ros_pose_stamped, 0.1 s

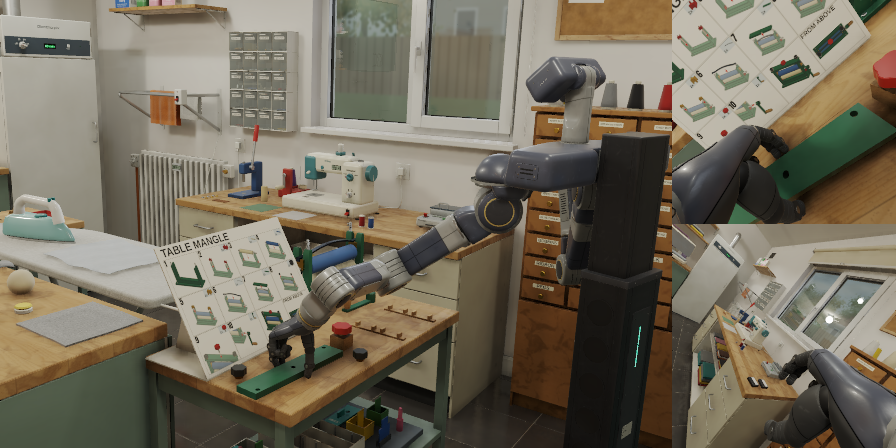R 461 -420 280, 55 -20 -81, 76 -28 59, 56, tips 15 11 125, 23 82 126, 7 82 125, -10 40 66, -22 39 60. L 273 636 15, 0 1 -100, -98 -20 0, 66, tips 15 -6 125, 24 -88 126, 6 -87 126, -10 -40 66, -21 -40 59. Base. Camera -821 1450 644, 74 -63 -22, -64 -77 3
right_pose: {position: {x: 0.4608, y: -0.4202, z: 0.2799}, orientation: {x: 0.780, y: 0.545, z: 0.176, w: 0.252}}
right_gripper: {position: 0.0562}
right_thumb: {thumb_x: 0.0148, thumb_y: 0.0111, thumb_z: 0.1246}
right_index: {index_x: 0.0234, index_y: 0.0823, index_z: 0.1256}
right_middle: {middle_x: 0.0067, middle_y: 0.0824, middle_z: 0.1252}
right_ring: {ring_x: -0.0099, ring_y: 0.0397, ring_z: 0.0656}
right_little: {little_x: -0.0215, little_y: 0.0392, little_z: 0.0597}
left_pose: {position: {x: 0.2729, y: 0.6363, z: 0.0149}, orientation: {x: -0.776, y: 0.631, z: 0.002, w: 0.003}}
left_gripper: {position: 0.0662}
left_thumb: {thumb_x: 0.0148, thumb_y: -0.0063, thumb_z: 0.1245}
left_index: {index_x: 0.0240, index_y: -0.0876, index_z: 0.1257}
left_middle: {middle_x: 0.0065, middle_y: -0.0873, middle_z: 0.1256}
left_ring: {ring_x: -0.0098, ring_y: -0.0404, ring_z: 0.0662}
left_little: {little_x: -0.0209, little_y: -0.0395, little_z: 0.0594}
base: {forward: 0.0000, left: 0.0000, turn_left: 0.000}

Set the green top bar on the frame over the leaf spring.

right_pose: {position: {x: 0.4609, y: -0.4205, z: 0.2799}, orientation: {x: 0.780, y: 0.544, z: 0.176, w: 0.252}}
right_thumb: {thumb_x: 0.0148, thumb_y: 0.0112, thumb_z: 0.1246}
right_index: {index_x: 0.0234, index_y: 0.0824, index_z: 0.1257}
right_ring: {ring_x: -0.0099, ring_y: 0.0396, ring_z: 0.0655}
right_little: {little_x: -0.0208, little_y: 0.0391, little_z: 0.0593}
left_pose: {position: {x: 0.2724, y: 0.6366, z: 0.0142}, orientation: {x: -0.776, y: 0.631, z: 0.003, w: 0.003}}
left_gripper: {position: 0.0651}
left_thumb: {thumb_x: 0.0149, thumb_y: -0.0083, thumb_z: 0.1245}
left_index: {index_x: 0.0240, index_y: -0.0862, index_z: 0.1257}
left_middle: {middle_x: 0.0065, middle_y: -0.0856, middle_z: 0.1257}
left_ring: {ring_x: -0.0098, ring_y: -0.0404, ring_z: 0.0656}
left_little: {little_x: -0.0209, little_y: -0.0398, little_z: 0.0593}
